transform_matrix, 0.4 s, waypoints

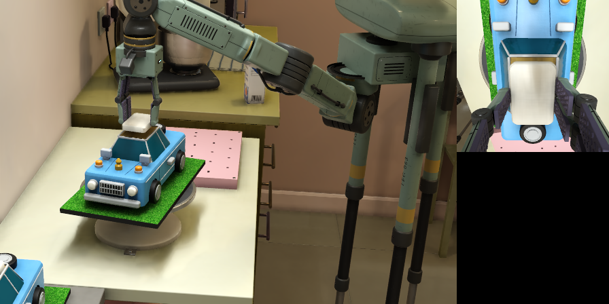R 805 189 1118, -1 -1 -100, 85 -52 0, 51. Base. Camera 1088 1668 1662, -29 -88 -38, -96 29 5
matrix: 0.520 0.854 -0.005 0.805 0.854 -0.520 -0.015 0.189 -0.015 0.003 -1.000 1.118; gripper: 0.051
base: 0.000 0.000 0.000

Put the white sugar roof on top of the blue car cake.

matrix: 0.521 0.853 -0.005 0.806 0.853 -0.521 -0.015 0.189 -0.015 0.003 -1.000 1.105; gripper: 0.048
